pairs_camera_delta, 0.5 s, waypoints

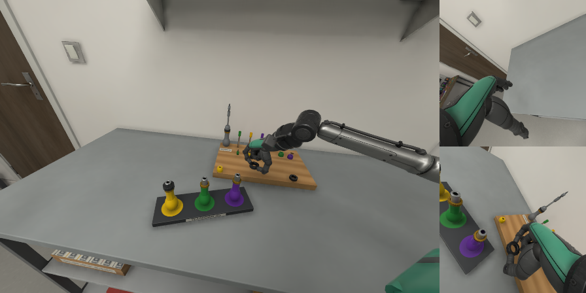R 119 73 506, -6 85 52, -56 -46 69, 16, tips 18 25 106, 17 68 107, 6 44 63, -10 41 57, -22 41 51. L -468 0 240, -5 86 51, 35 50 -80, 96, tips 15 12 123, 21 -106 124, 4 -106 125, -13 -107 122, -28 -104 102. Base. Head -20 23. Camera 435, 5 -86 -51

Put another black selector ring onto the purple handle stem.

R: position x=-58 y=+3 z=-51 rotation rx=-0.5 ry=+0.0 rz=+0.0 grip=-14 thumb thumb_x=-1 thumb_y=+5 thumb_z=-1 index index_x=+1 index_y=-7 index_z=-2 middle middle_x=+0 middle_y=+1 middle_z=-1 ring ring_x=+0 ring_y=+0 ring_z=+0 little little_x=+0 little_y=+0 little_z=+0 | L: position x=+0 y=+0 z=+0 | base forward=+0 left=+0 turn_left=+0.0 | head pan=+0.7 tilt=+0.3
